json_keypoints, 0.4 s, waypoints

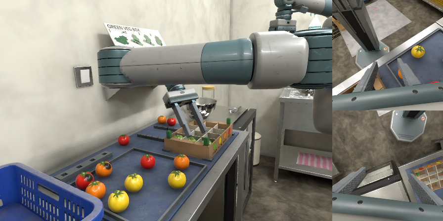R 490 -255 380, 0 0 -100, 0 100 0, 128. L 407 297 142, -62 -5 -78, -7 100 -1, 58. Base. Camera -189 709 405, 87 -43 -24, -45 -89 -5
{"right": {"points": [490.2, -254.6, 500.5, 489.9, -328.6, 380.5, 490.0, -180.6, 380.5]}, "left": {"points": [481.8, 302.7, 235.4, 404.4, 335.7, 141.5, 409.6, 258.1, 142.1]}, "base": [0.0, 0.0, 0.000]}

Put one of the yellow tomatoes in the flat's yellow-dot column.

{"right": {"points": [490.1, -253.7, 500.6, 489.8, -327.8, 380.7, 489.9, -179.8, 380.6]}, "left": {"points": [406.5, 479.0, 166.2, 306.4, 464.8, 90.8, 345.9, 397.9, 90.9]}, "base": [0.1, -0.1, 0.000]}
